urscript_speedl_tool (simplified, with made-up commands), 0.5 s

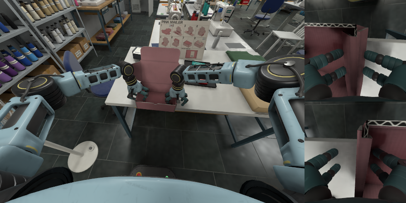R 149 520 385, 10 99 -1, -99 10 8, 65, tips 19 -40 125, 19 41 125, -19 41 125, -19 -41 124. L -72 509 406, 27 96 -7, -95 28 10, 34, tips 19 22 108, 19 -28 114, -19 -24 109, -19 22 109. Base. Head 3 53. Camera 1336, 0 80 60, 100 0 0

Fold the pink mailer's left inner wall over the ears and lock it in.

right: speedl(in_tool([0.000, 0.000, 0.000, 0.00, 0.00, 0.00]), a=5)
right: rq_move(96)
right: set_thumb([0.000, 0.000, 0.000])
right: set_index([0.000, -0.002, 0.000])
right: set_middle([0.000, 0.000, 0.000])
right: set_ring([0.000, 0.000, 0.000])
left: speedl(in_tool([0.001, 0.017, 0.014, -0.28, 0.01, -0.02]), a=5)
left: rq_move(255)
left: set_thumb([0.000, -0.027, -0.015])
left: set_index([0.000, 0.030, -0.026])
left: set_middle([0.000, 0.030, -0.014])
left: set_ring([0.000, -0.033, -0.020])
set_base([0.000, 0.000, 0.000])
set_head([0.00, 0.00])
